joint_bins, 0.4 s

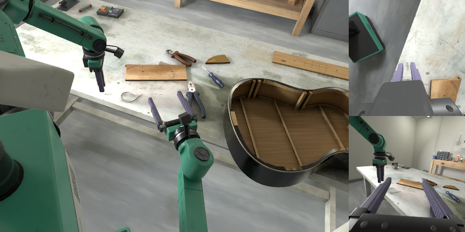R joints 49 11 -80 81 -25 20 -106, 410 266 158, 3 100 0, 100 -3 0, 80. L joints 18 130 -54 119 117 -49 155, 258 512 44, 0 0 -100, 32 95 0, 18. Torso joints 667. Camera 195 -242 714, 29 59 -75, 92 -39 5

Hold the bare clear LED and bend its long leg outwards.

128 128 128 128 128 128 128 255 118 118 124 127 115 141 135 57 128
